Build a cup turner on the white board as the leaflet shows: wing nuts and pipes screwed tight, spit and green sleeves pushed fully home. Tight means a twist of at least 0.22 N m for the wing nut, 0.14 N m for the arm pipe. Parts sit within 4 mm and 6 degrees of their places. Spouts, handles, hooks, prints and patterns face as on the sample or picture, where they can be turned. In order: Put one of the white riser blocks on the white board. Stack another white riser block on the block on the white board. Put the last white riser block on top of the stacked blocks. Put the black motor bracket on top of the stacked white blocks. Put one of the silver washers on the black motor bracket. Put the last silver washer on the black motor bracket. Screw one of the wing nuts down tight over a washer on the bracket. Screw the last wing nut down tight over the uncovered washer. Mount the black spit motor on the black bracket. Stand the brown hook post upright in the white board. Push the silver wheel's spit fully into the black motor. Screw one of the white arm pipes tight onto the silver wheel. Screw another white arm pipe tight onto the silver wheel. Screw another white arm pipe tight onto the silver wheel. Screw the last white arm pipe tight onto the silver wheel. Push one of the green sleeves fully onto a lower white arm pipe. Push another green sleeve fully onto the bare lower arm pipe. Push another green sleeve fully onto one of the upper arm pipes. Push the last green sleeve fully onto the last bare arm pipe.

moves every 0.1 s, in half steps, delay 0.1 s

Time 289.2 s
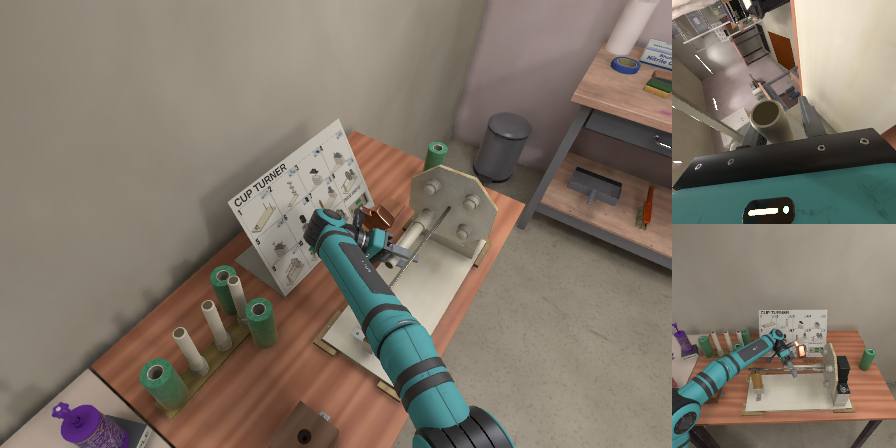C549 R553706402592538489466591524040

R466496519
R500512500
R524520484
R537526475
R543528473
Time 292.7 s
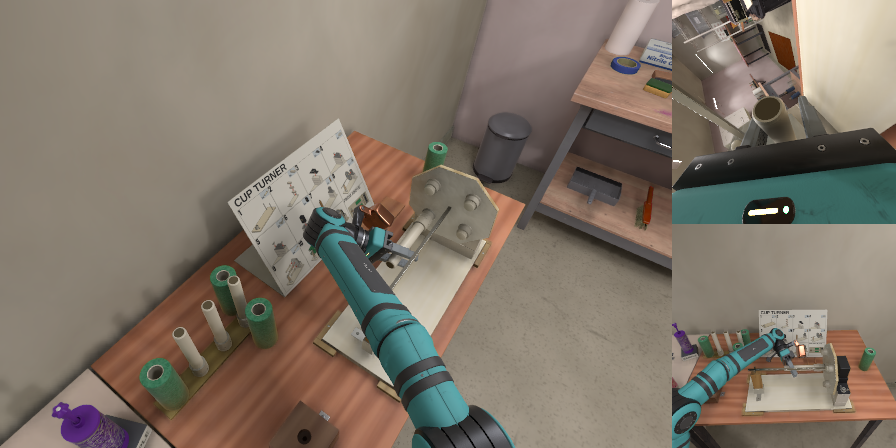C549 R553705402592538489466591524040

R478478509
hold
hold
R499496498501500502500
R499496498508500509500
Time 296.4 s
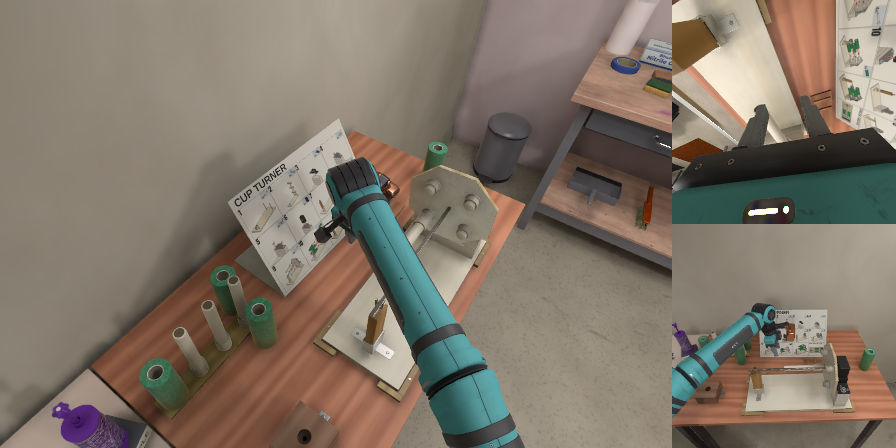C549 R517685397509599514428496570046

R315468441469542589500
R315470441462540587500
R315474441456538586500
R319484443451534583500
R328492447448530580500
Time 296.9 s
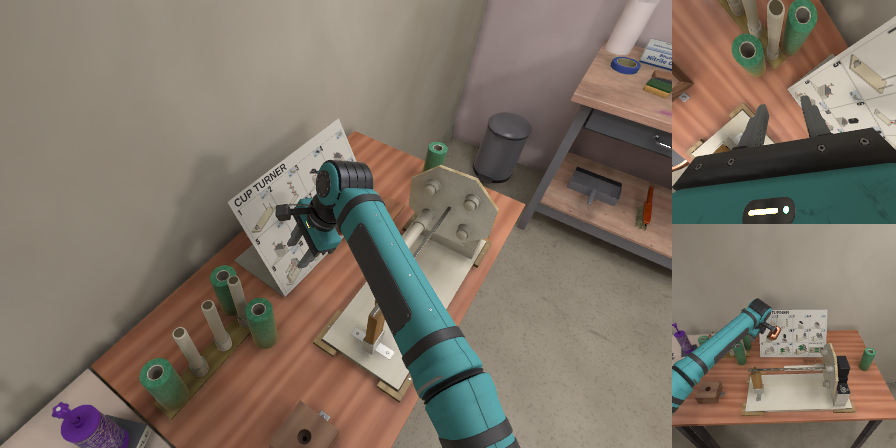C549 R481679386454589499459479589046

R349502452450526571500
R375506461455520561500
R410506470466514543500
R443504481477508528500
R471500488
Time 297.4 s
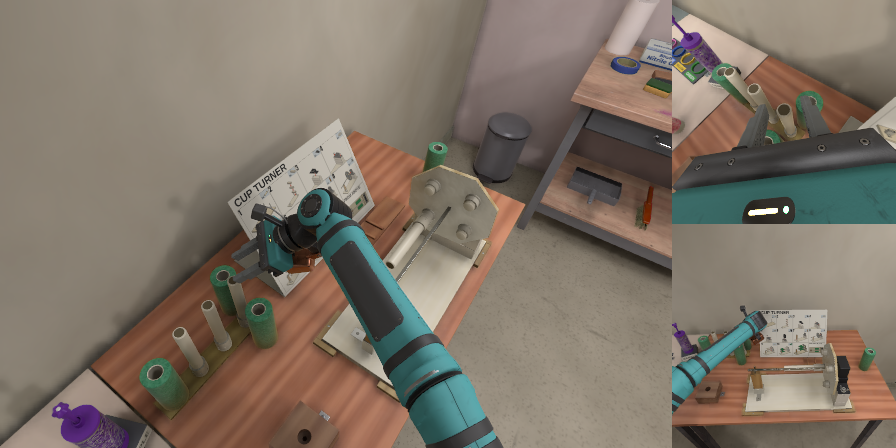C549 R453679378420559488481494598046

hold
R496498495
R500498497
hold
hold
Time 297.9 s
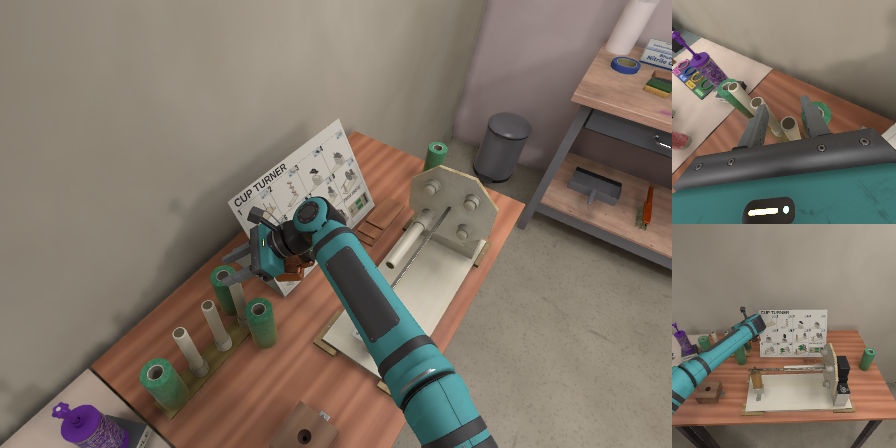C549 R447680376415551485483500599046

R502508496
R502520496
R502544496
R500562497500500503500
R502572499
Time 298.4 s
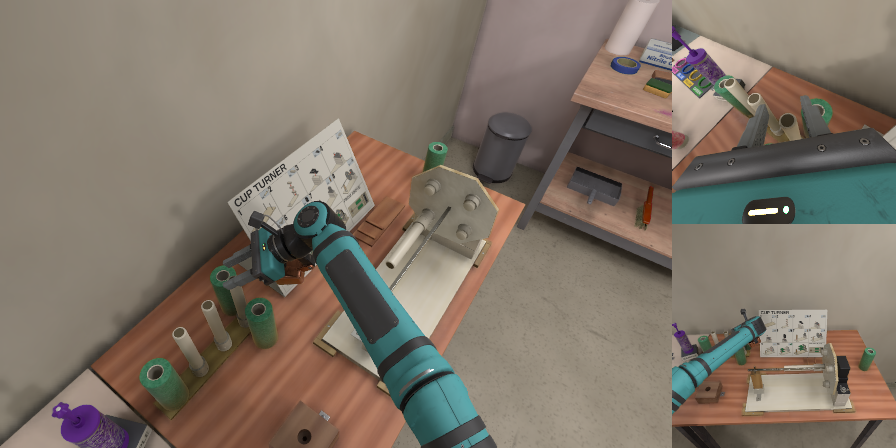C549 R447684376415550485483500599046

R502566499
R503548497
R502530496
R502514496
hold
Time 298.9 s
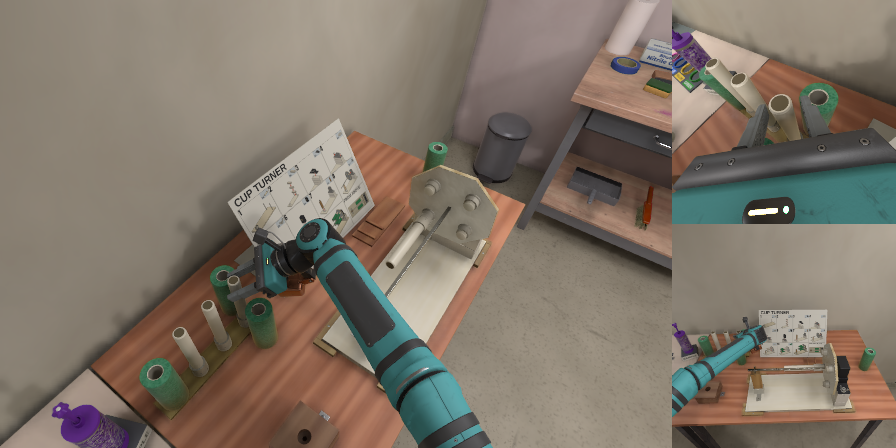C549 R447695376414549485483500599046

hold
hold
R502496499502500499460
R502496499502500499460
R502496499500500500466
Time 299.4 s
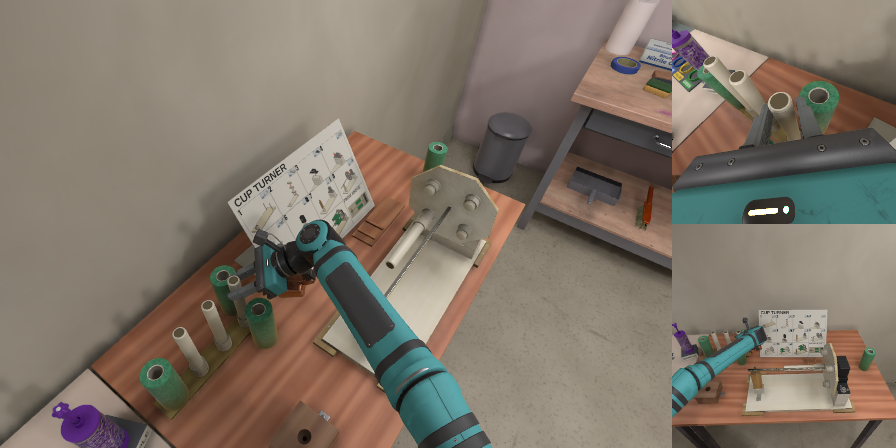C549 R447696376414550485483500599034

hold
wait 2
R500490497
R500482497
R502466496
R502454496
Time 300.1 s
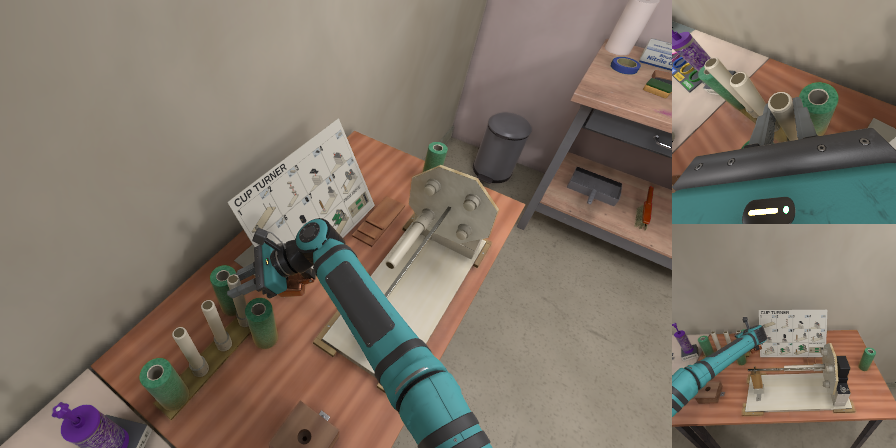C549 R447695376414550485483500599026

R503444497
R502442499
R502450499
R500462497
R502476496
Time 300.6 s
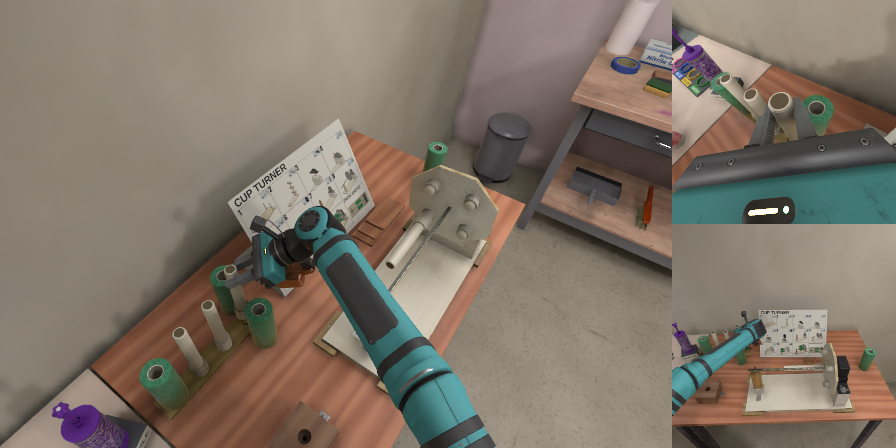C549 R447685376415550485483500599026

hold
hold
hold
hold
R514490501507502502500
R531482505514504507500
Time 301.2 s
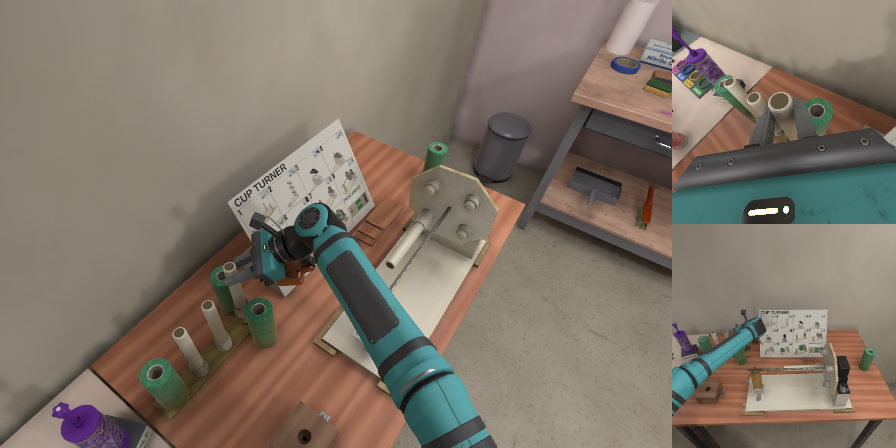C549 R447683376414550485483500599026

R560464511526506512500
R587450517539508517500
R611438523548510519500
R623430525556514518500
R632428525559516515500
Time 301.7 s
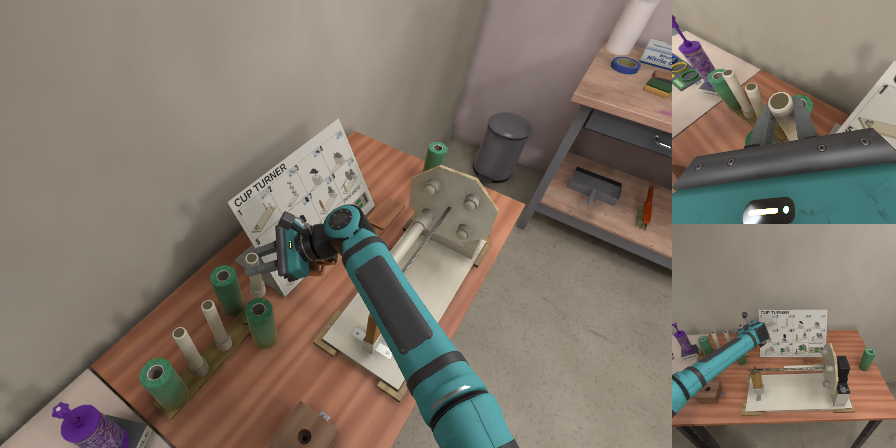C549 R459677379410544497488481597026

R635430523562520512500
R639442516563522508500
R643454508562524504500
R649468497560528498500
R652480488560530492500
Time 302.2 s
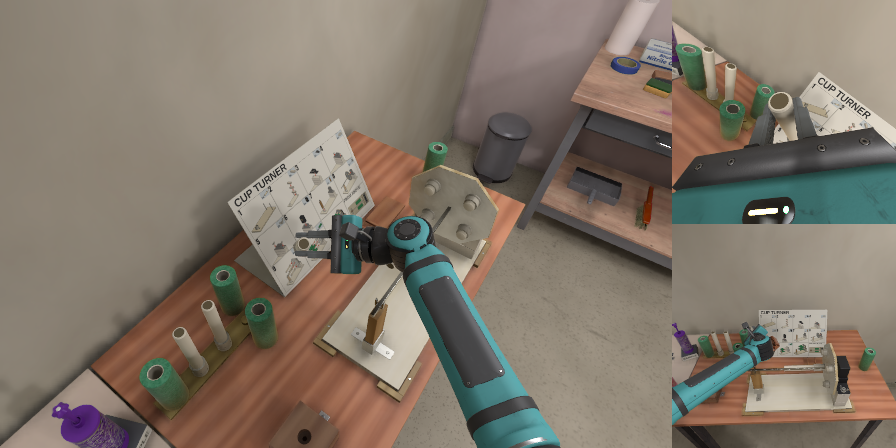C549 R486665383409532525502442582026

R654490481559534485500
R654498479559536480500
R655508476557540471500
R653518471556542464500
R652528467554546455500
